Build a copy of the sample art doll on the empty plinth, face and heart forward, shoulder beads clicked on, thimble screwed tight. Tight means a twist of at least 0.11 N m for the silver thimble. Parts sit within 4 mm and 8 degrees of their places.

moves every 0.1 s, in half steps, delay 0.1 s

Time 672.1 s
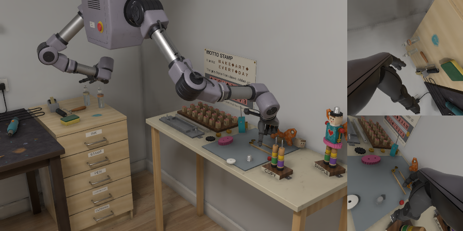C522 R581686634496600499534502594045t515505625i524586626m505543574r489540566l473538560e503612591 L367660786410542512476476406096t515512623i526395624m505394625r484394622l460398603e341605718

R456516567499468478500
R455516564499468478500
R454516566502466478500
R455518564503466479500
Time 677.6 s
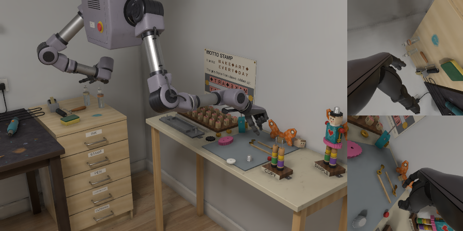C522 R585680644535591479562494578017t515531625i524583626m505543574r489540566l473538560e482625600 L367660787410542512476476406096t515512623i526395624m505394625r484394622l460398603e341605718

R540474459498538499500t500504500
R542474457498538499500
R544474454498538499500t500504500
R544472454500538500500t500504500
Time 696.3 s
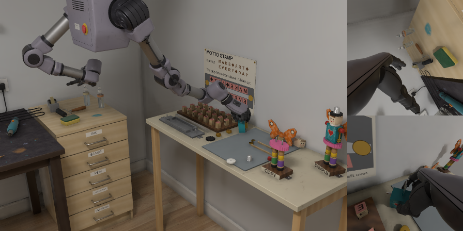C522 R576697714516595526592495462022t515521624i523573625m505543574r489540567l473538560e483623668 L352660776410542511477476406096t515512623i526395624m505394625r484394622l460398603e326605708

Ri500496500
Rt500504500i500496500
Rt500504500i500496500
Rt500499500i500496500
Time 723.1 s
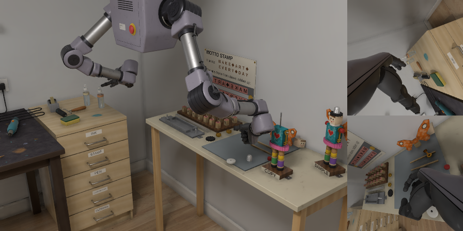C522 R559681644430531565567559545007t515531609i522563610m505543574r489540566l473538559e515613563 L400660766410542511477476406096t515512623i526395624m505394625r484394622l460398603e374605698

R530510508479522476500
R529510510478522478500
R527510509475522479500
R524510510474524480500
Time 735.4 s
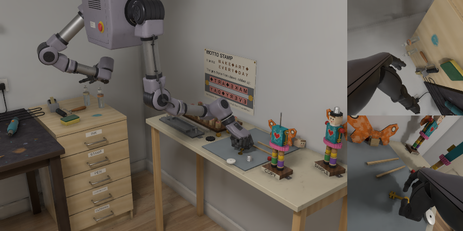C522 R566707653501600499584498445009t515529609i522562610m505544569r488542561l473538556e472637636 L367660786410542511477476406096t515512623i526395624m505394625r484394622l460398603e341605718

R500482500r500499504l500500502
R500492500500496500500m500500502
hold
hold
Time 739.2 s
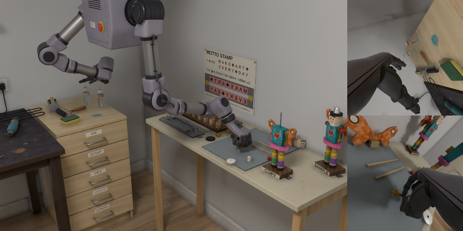C522 R565706653500600500584500445000t515537608i521552610m505545563r488543556l472540551e471637635 L367660786410542511477476406096t515512623i526395624m505394625r484394622l460398603e341605718

R512476488487490506500
R517470482478484510500
R522468478472480512500
R522470478470478512500
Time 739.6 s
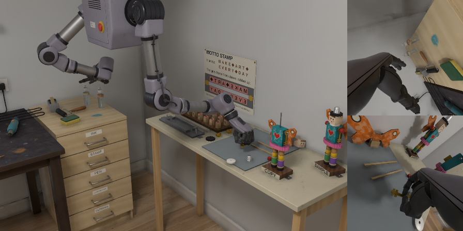C522 R568700649494599486589499454000t515537608i521552610m505545563r488543556l472540551e475637635 L367660786410542511477476406096t515512623i526395624m505394625r484394622l460398603e341605718

R519472479468478511500
R518474481467478508500
R517476482466478506500
R515478483466478506500
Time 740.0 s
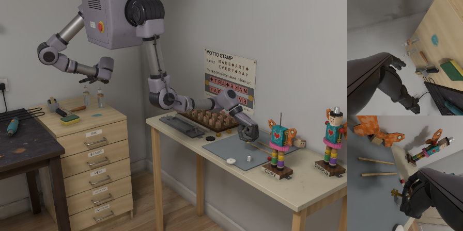C522 R572695644492593465595496468000t515537608i521552610m505545563r488543556l472540551e479637636 L367660786410542511477476406096t515512623i526395624m505394625r484394622l460398603e341605718

R515478483466478506500
R515478483466478503500
R514482485467480501500
R512482484468478500500
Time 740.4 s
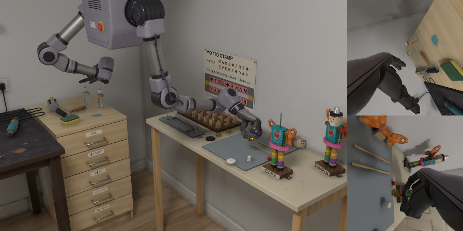C522 R575690640496582443599494484000t515537608i521552610m505545563r488543556l472540551e480636637 L367660786410542511477476406096t515512623i526395624m505394625r484394622l460398603e341605718

R512480484469478498500
R511482481467478497500
R510482483466478494500
R511482481466478494500
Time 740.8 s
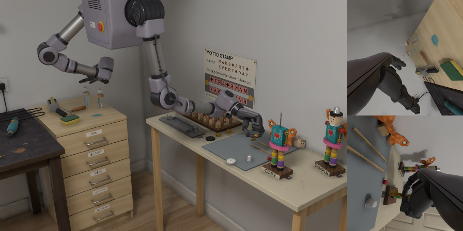C522 R578686636507566426600491502000t515537608i521552610m505545563r488543556l472540551e480636636 L367660786410542511477476406096t515512623i526395624m505394625r484394622l460398603e341605718

R510482478467478492500
R512482479468478491500
R510482478469478489500
R510482478469478489500
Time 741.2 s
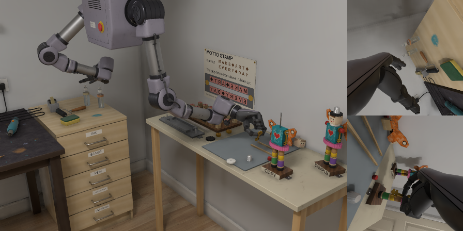C522 R581681631523546414597488520000t515537608i521552610m505545563r488543556l472540551e478636632 L367660786410542511477476406096t515512623i526395624m505394625r484394622l460398603e341605718

R511482477470478487500
R514480473470478484500
R515478471470478484500
R516476470471478483500
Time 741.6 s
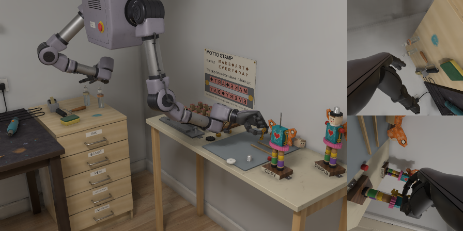C522 R584675625542521412590485540000t515537608i521552610m505545563r488543556l472540551e477635622 L367660786410542511477476406096t515512623i526395624m505394625r484394622l460398603e341605718

R516474470475478483500
R515476471480482486500
R514480476487488490500
R510488487
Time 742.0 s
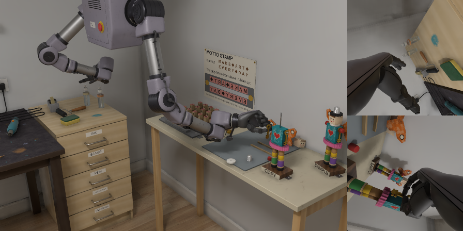C522 R587670620554504416583483553000t515537608i521552610m505545563r488543556l472540551e478633615 L367660786410542511477476406096t515512623i526395624m505394625r484394622l460398603e341605718

hold
R500500500498500499500
hold
R500500500500500500500
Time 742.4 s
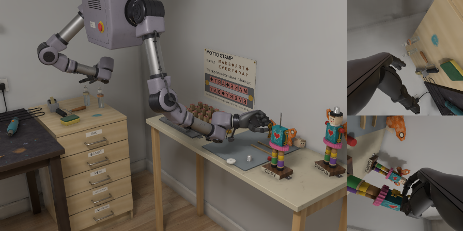C522 R588669619555501417582483554000t515537608i521552610m505545563r488543556l472540551e479632613 L367660786410542511477476406096t515512623i526395624m505394625r484394622l460398603e341605718

R500498500
R501498498502500501500
R505496496503498502500
R508496491
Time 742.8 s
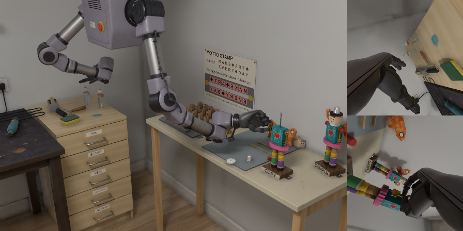C522 R589669619556503417582483554000t515537608i521552610m505545563r488543556l472540551e479632612 L367660786410542511477476406096t515512623i526395624m505394625r484394622l460398603e341605718

R510498483
R511502481
R512500484
R508500491
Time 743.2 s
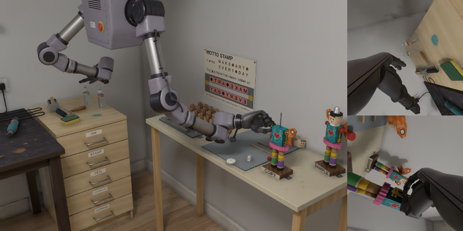C522 R591668615556503417582483555000t515537608i521552610m505545563r488543556l472540551e481631610 L367660786410542511477476406096t515512623i526395624m505394625r484394622l460398603e341605718

hold
hold
hold
Rt501503499i500496498
Rt500499500i500499500
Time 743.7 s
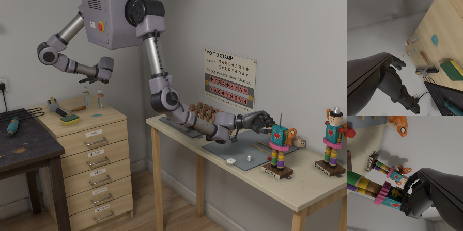C522 R591668615556503417582483555000t515537608i521552610m505545563r488543556l472540551e481630610 L367660786410542511477476406096t515512623i526395624m505394625r484394622l460398603e341605718

Ri500501500
Rt500499500
Rt500499500i500503500m500500501
Rt500497500i501506500m500499503r500499503l500499502
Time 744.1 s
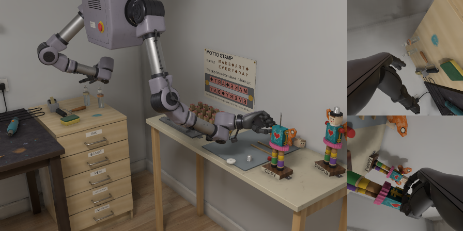C522 R591668615556503417582483555000t515536608i521553610m505545563r488543556l472540551e481630610 L367660786410542511477476406096t515512623i526395624m505394625r484394622l460398603e341605718

Rt500494500i501508500m500499507r500497506l500499504
R499500502t500491501i501510500m500499507r500497507l500499504
R491504516503502502500t500490501i501510500m500500506r500499506l500499504
R484508530510502506500m500500504r500500504l500499504
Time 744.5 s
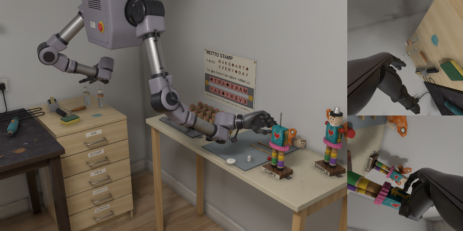C522 R591668615556504417582483554010t515528609i522563610m505544570r489540562l473539555e481631610 L367660786410542511477476406096t515512623i526395624m505394625r484394622l460398603e341605718

R490520533520504514500t500498499r500500503l500499503
R497528524526506520500m500500502l500499502
R506530517529506522500
R505532515529506522500
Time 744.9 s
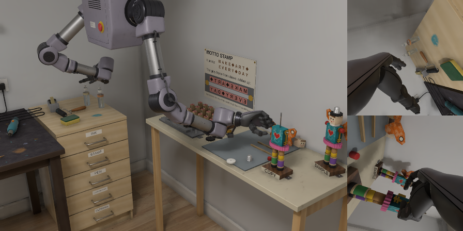C522 R589674621551522417586484549016t515525608i523568610m505544574r489540566l473538559e479632614 L367660786410542511477476406096t515512623i526395624m505394625r484394622l460398603e341605718

R507530511530506520500
R507528511532506521500
R507526511532506521500
R507526511533506519500
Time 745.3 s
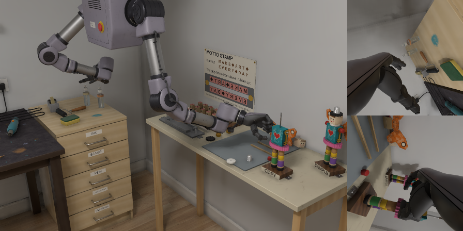C522 R591681624543547423590487542016t515525608i523568610m505544574r489540566l473538559e480633617 L367660786410542511477476406096t515512623i526395624m505394625r484394622l460398603e341605718

R506526510533506519500
R507526509533506519500
R508528510534506518500
R508528510532506517500
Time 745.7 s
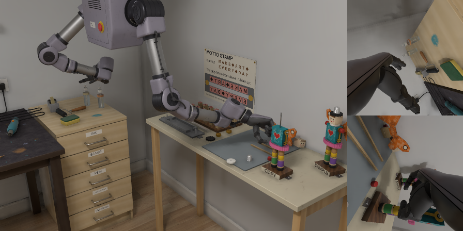C522 R592688626532569435593491535016t515525608i523568610m505544574r489540566l473538559e482633618 L367660786410542511477476406096t515512623i526395624m505394625r484394622l460398603e341605718

R507530509534506518500
R508530510535506516500
R508532510533506515500
R508536510531506514500
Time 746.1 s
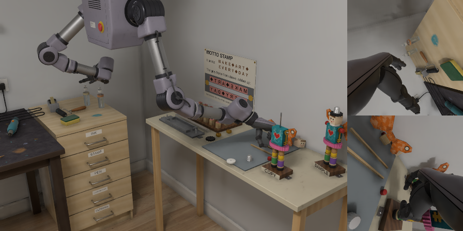C522 R593695629520586453595494529016t515525608i523568610m505544574r489540566l473538559e486632618 L367660786410542511477476406096t515512623i526395624m505394625r484394622l460398603e341605718

R508534510526506511500
R507528509519504507500
R501516505
hold
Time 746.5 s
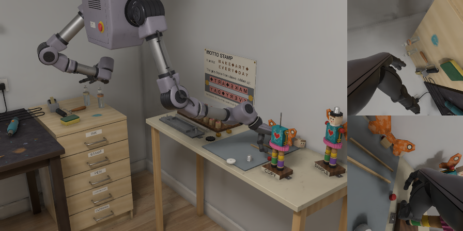C522 R594702631513594468597496525016t515525608i523568610m505544574r489540566l473538559e491631619 L367660786410542511477476406096t515512623i526395624m505394625r484394622l460398603e341605718

hold
R500518500
R498534499502498501500
R497542501
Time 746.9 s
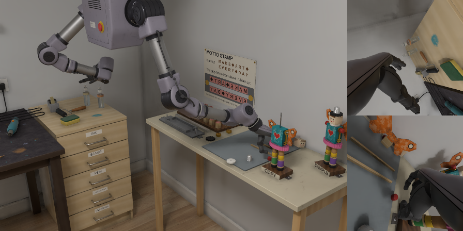C522 R594704631513594468597496525016t515525608i523568610m505544574r489540566l473538559e491632620 L367660786410542511477476406096t515512623i526395624m505394625r484394622l460398603e341605718

R500538500
R502530501500500500500
R500522500
R500510500
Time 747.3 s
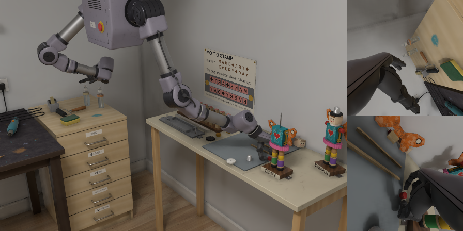C522 R594712631512594469596496526016t515525608i523568610m505544574r489540566l473538559e494632624 L367660786410542511477476406096t515512623i526395624m505394625r484394622l460398603e341605718

hold
hold
R496502500t500503500i500497500
Rt500505500i500496500
Ri499496500
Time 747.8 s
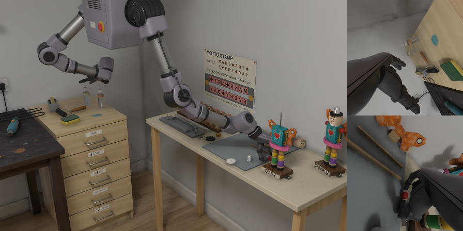C522 R594712632513594469596496526014t515526608i523566609m505544574r489540566l473538559e494632624 L367660786410542511477476406096t515512623i526395624m505394625r484394622l460398603e341605718

R498502499i500496501
Rt500502500i500496501
Rt500502500i500496501
Rt500503500i500495500
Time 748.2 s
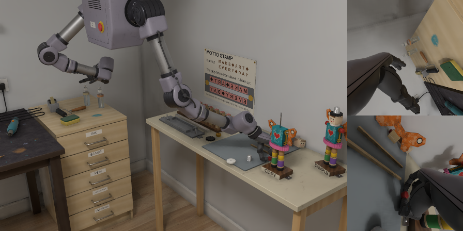C522 R594712632513594469596496526007t515530608i522561609m505544574r489540566l473538559e494632624 L367660786410542511477476406096t515512623i526395624m505394625r484394622l460398603e341605718

R497500498t500500499i500499499
R488482497500502504500t501503498i500497498m500500498r500500498l500500499
R474462494502506508500t501506497i499495497m500500497r500500497l500500497
R450456491506512517500m500500497
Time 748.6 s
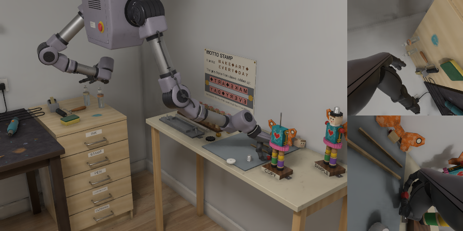C522 R592709631511594469597497525006t515531608i522559609m505544573r489540565l473538558e492632623 L367660786410542511477476406096t515512623i526395624m505394625r484394622l460398603e341605718

R422468487510516527500m500500497r500500497l500500498
R415476482512520530500m500500497r500500497l500500498
R420480474514520531500t502507498i500493497m500500497l500500498
R427486462516520532500m500500497r500500497l500500498
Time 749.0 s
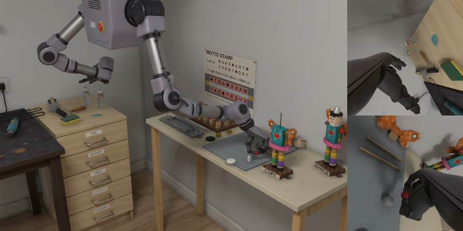C522 R576703628491597476598513514005t515532607i522559609m505544569r489540561l473538555e484631612 L367660786410542511477476406096t515512623i526395624m505394625r484394622l460398603e341605718

R433492449517520533500m500500497l500501498
R443498432517520531500
R453504421516520528500m500500497r500501498l500501498
R466508424513516522500
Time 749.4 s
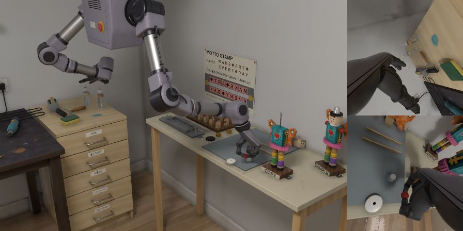C522 R562702617468594490595532503005t515532608i522558609m505544566r489540558l473539553e482624596 L367660786410542511477476406096t515512623i526395624m505394625r484394622l460398603e341605718

R479506441510510515500
R489504468t502506498i500494498m500501498r500501499l500501499
Rt501504499i500497499
Rt501503499m500501500r500501500l500501500
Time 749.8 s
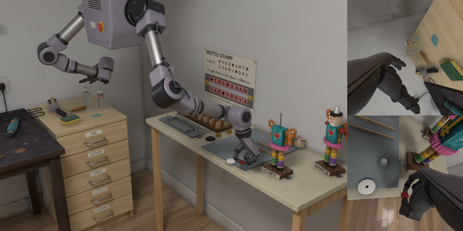C522 R558703608459591497591541499005t515532608i522558609m505544563r488542557l472539551e484615585 L367660786410542511477476406096t515512623i526395624m505394625r484394622l460398603e341605718

Rm500500502r500500501l500500501
B501499499
Rm500499502r500500501l500499501 B505493492
B512481479
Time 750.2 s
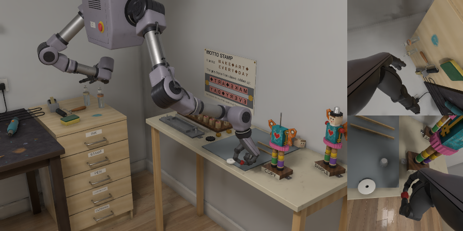C522 R558703607459591497591541499006t515531608i522559609m505545565r488542557l472540552e484615585 L368660786410542512476476406096t515512623i526395624m505394625r484394622l460398603e341605718

B520468465
B526457453
R504498498 B529451447
B530450446
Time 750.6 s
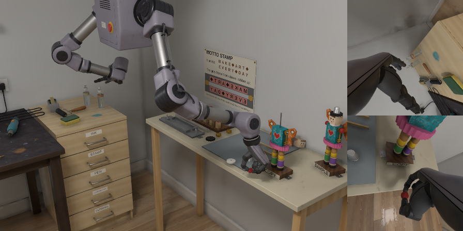C522 R564703587459591502591541489005t515531608i522559609m505544565r488542558l473539552e487615574 L394660785412542521466476409096t515512623i526395624m505394625r484394622l460398603e357605720

B528454450
B524462458
B516475472
B507489487
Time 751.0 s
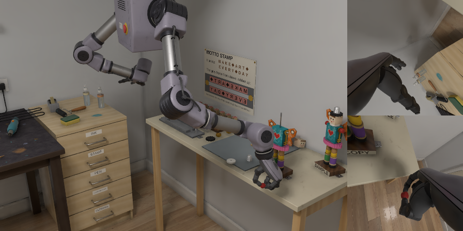C522 R569703560460591507588541477005t515531608i522559609m505544565r488542558l473539552e491615557 L428661779416542533455476414096t515512623i526395624m505394625r484394622l460398603e383605719

hold
hold
hold
hold
